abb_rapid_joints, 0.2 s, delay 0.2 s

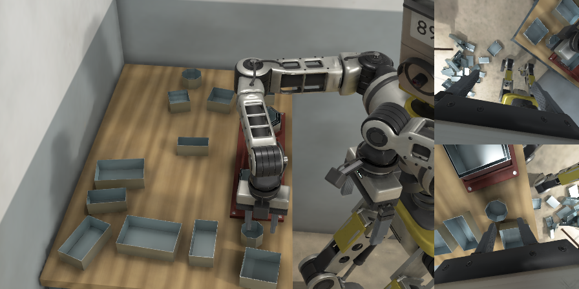R joints 91 13 -90 95 -89 91 17, 402 11 86, -1 -1 -100, -91 42 1, 44. L joints -10 137 46 121 -36 87 -127, 283 191 303, 0 0 -100, 0 -100 0, 110. Torso joints 384. Base. Camera 709 742 1065, -19 -71 -68, -97 26 1
T_ROB_R: MoveAbsJ [90.8,13.1,-89.5,95.0,-88.5,91.0,16.8], vmax, fine, tool0;
T_ROB_R: g_MoveTo 44.4;
T_ROB_L: MoveAbsJ [-9.7,136.8,46.3,120.7,-36.1,87.4,-126.6], vmax, fine, tool0;
T_ROB_L: g_MoveTo 110.0;
Set_torso [383.8];
Set_base [0.0,0.0,0.0];

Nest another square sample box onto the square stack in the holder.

T_ROB_R: MoveAbsJ [89.7,-0.8,-90.2,77.6,-90.0,89.5,15.5], vmax, fine, tool0;
T_ROB_L: MoveAbsJ [-9.7,136.8,46.3,120.6,-36.0,87.4,-126.6], vmax, fine, tool0;
